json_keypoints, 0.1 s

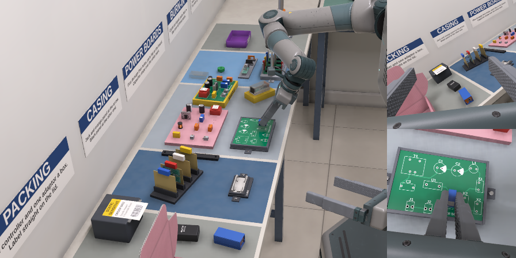R 510 -96 812, 50 -10 -86, -18 -98 1, 12. L 381 593 1038, 82 -57 -7, -57 -77 -28, 128. Base. Camera 549 1652 1871, 11 -84 -53, -99 -8 -7
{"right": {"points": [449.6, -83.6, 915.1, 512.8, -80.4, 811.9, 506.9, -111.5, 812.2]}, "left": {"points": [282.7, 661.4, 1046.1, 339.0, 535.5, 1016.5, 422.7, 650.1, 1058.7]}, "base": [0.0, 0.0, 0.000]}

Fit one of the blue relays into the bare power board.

{"right": {"points": [449.2, -84.4, 914.6, 511.7, -86.3, 811.7, 508.1, -106.0, 811.8]}, "left": {"points": [282.8, 661.5, 1045.9, 339.0, 535.7, 1016.4, 422.7, 650.2, 1058.7]}, "base": [-0.1, 0.0, 0.000]}
